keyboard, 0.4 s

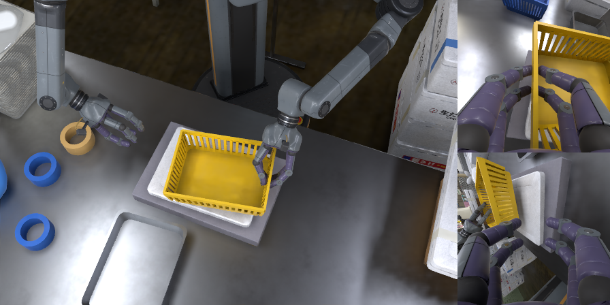R -351 1288 752, 74 62 -28, -57 79 22, 44, tips 22 -31 176, 22 32 176, -22 32 175, -22 -31 176. L 75 1284 590, -28 73 -62, -96 -19 20, 3, tips 22 15 175, 22 -7 175, -22 -13 174, -22 9 175. Camera 1457, -3 88 47, 100 4 0

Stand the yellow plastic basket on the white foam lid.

R> x1 L> a42 f30 w20 e7 x3
